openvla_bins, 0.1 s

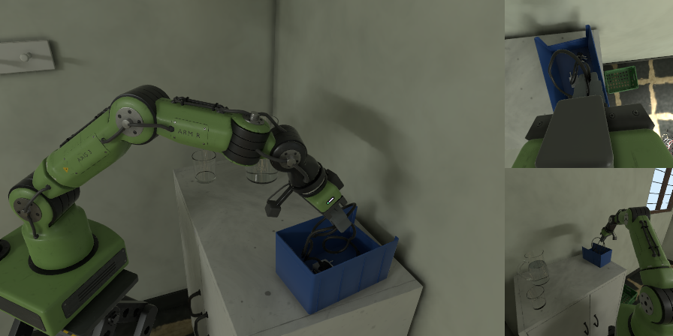R 180 110 757, 55 65 53, 39 36 -85, 10. Camera 674, 0 -86 -50

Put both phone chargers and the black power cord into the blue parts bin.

128 139 134 125 127 132 0
